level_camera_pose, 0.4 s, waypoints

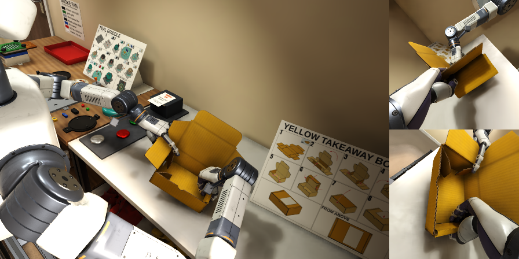R 86 750 660, -4 100 4, -59 -5 81, 19, tips 9 24 124, 21 56 124, 4 61 125, -12 68 122, -22 69 109. L -67 672 782, 31 94 -16, -86 35 37, 0, tips 34 -81 94, 29 -110 122, 6 -42 66, -10 -38 59, -22 -38 54. Base. Camera 1575, 4 59 81, 100 -6 0
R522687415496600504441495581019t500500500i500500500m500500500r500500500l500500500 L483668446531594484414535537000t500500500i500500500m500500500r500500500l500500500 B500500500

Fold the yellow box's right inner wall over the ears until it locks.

R521688416499600502442498582000t506518498i500499499m500495498r500497499l495498500 L480667454531594483418535544000t498492486i501500500m499503496
